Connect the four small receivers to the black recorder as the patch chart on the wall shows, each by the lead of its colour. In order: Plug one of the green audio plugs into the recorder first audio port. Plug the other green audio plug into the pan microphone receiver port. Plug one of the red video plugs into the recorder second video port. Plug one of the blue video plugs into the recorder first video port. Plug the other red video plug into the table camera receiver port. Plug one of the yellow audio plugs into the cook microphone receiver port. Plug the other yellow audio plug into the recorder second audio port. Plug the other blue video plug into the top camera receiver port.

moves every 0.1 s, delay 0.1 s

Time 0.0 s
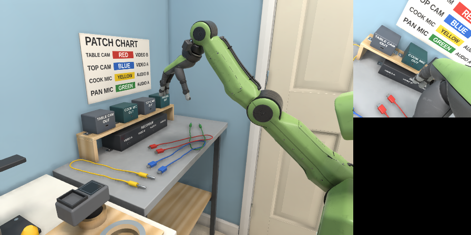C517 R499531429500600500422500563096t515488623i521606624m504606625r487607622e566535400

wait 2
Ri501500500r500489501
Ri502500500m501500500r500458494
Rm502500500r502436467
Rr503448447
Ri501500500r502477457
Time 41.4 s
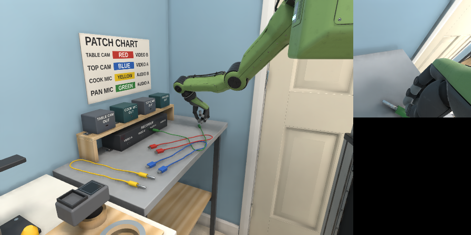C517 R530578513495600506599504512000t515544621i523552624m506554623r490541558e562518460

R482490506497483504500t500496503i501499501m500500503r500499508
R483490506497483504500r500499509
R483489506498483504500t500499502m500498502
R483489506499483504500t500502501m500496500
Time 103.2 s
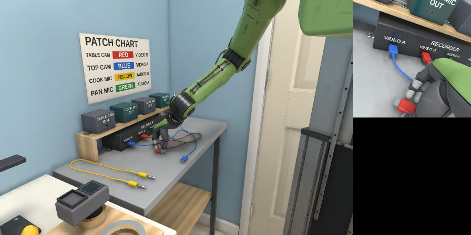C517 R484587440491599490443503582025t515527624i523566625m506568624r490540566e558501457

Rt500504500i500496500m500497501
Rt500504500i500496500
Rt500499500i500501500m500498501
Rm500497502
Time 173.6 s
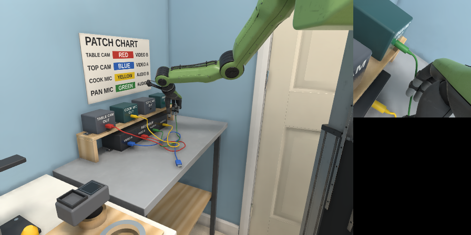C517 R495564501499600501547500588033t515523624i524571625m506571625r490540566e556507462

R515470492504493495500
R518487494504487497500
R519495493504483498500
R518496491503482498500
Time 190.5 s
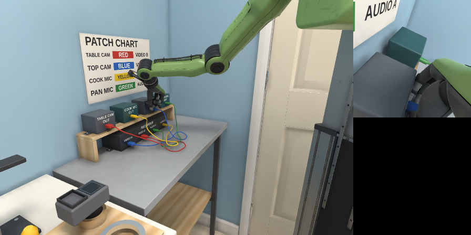C517 R471559497483598508551501586014t511532624i523561625m505563623r490543556e538502457

R501500499501500500500t508515496i499492498m500494498
R501499499t502505499i500497499m500498499
Rt498500500i499500500m500501500
Rt497498499i500501499m500503500
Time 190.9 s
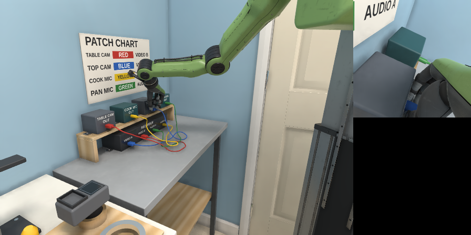C517 R471559496483598509551501586016t513531624i523562625m505563623r490543556e539503458

Rt498497499i500503499m500504500
Ri500502500
Ri500502500m500501500
Rm500498500
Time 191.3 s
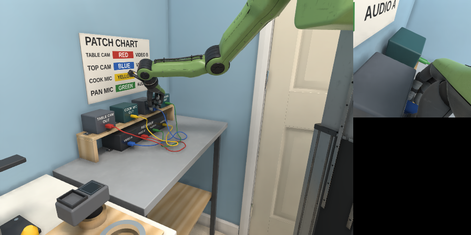C517 R471559496483598509551501586023t511528623i523565625m505567624r490543556e539503458

R502501499
R507503496501499500500t501498500r500499502
R514506492502498501500t502498501i500502501m500501501r500499505
R518506490503497501500t503498501m501502501r500498507
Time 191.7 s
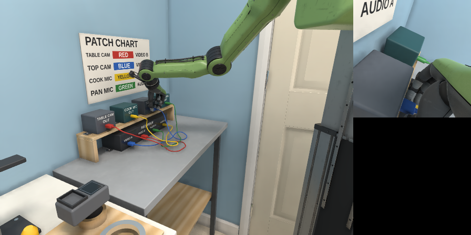C517 R474560495483598511550499587023t512527623i523566625m505565624r490542558e544505458

R517505491502497500500t503499501r500498506
R510503494m501502501r500499505
Ri501501500
R499501499500500500500r500500502
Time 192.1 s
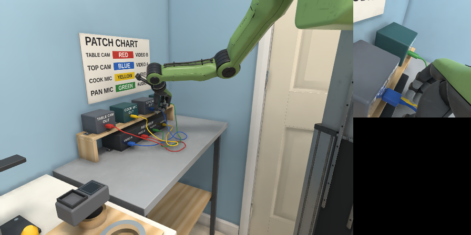C517 R479561492482598512548498588026t514526624i523567625m506567625r490540565e549506460

Rt501505500i500496500m500496500r500500502
R500500500t501506500i500495500m500495500r500500501
Ri500495500m500495500
Rt500505500i500495500m500495500
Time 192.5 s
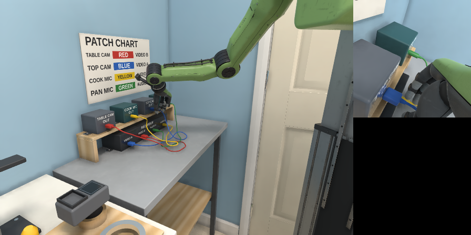C517 R479562492482598512548498588018t515530624i524564625m506564625r490540566e549506460

Rt500504500i500495500m500495500
Rt500504500i500494500m500495500
Rt500505500i500494500m500495500
Rt500505500i500494500m500495500
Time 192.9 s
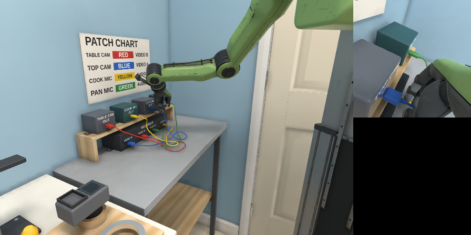C517 R479562492482598512548498588006t515536625i524557626m506557625r490540566e549506460

Rt500505500i500494500m500495500
Rt500505500m500495500
Rt500505500i500494499m500495500
Rt500506500i500498499m500495500
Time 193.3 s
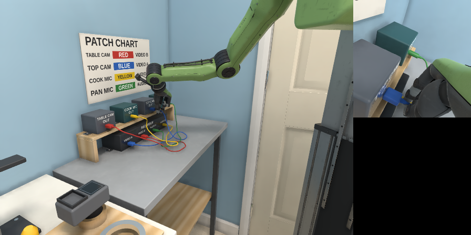C517 R479562492482598512548498588000t515540625i524552626m507551626r490540566e549506460

Rt500506499i499498499m500495499
R498499501t500507498i498495498m499497498
R497498502t501515494i497491496m499494496r500500498
R495497502t503523490i496487495m499491495r500500497
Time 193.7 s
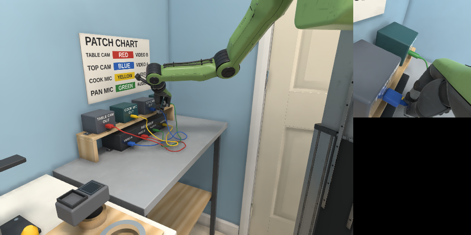C517 R479561493482598512548498588000t514541625i523549625m506548625r490540566e549506460

R494498503t503526489i496487495m499490495
R492498503499500501500r500500497
R491499503r500500497
R492499503m499491495
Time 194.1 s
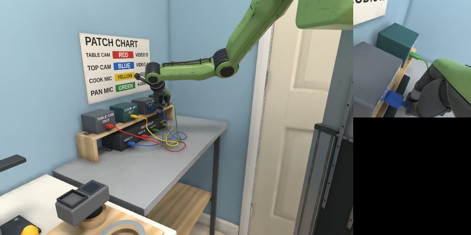C517 R478561493483598512548498588000t514543625i521549625m506547624r490540562e547506459

Rr500500497
hold
Rr500501497
R494498502t504523490
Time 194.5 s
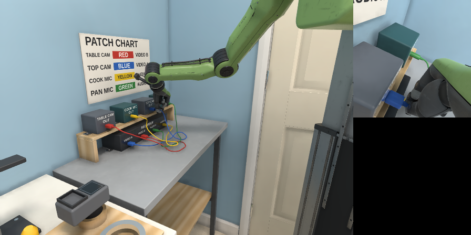C517 R478561494483598511548498588000t513544624i520550625m504547625r490541559e547506459

R498499500t503513494i501493497m501498497r500500501
R501499498501499500500t502494499i503508500m501511500r500499505
R501499498t501480500i503519500m501518501r500498507
R500497498t500477501i502521500m501520502r500499506
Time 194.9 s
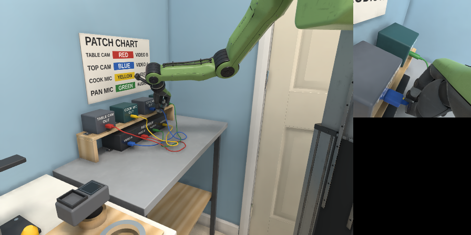C517 R478561493482598512547498588003t515539624i523556625m505556624r490540562e548506460

R504490497502500500500t501481501i501515500m501515501r500500504
R508482493503500500500t500493500i500506500
R510479482502497500500
R510480470501493501500i499501500m500502500
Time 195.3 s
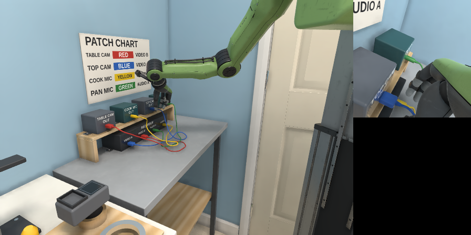C517 R481555489482597515546495589034t515522624i524571626m506571625r490540566e552506462

R510484462499491502500t500491500i500509500m500510500
R512487459498490503500t500483500i500517500m500518500
R515488458497489503500t500484500i500516500m500516500
R517487458496489503500
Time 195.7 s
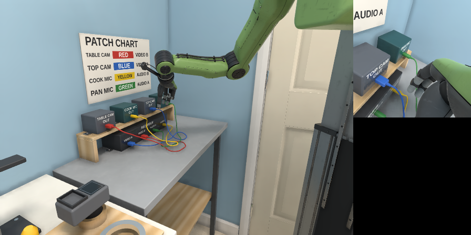C517 R486548472476597510532499595063t515508624i524586626m506586626r490540566e561508462

R519486460496490503500t500496500
R520487464496491503500
R513492477497495502500
hold
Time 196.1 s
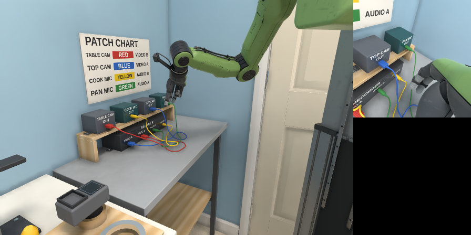C517 R494542458471596502520504598070t515504624i524589626m506589625r490540566e569510462

hold
hold
hold
hold
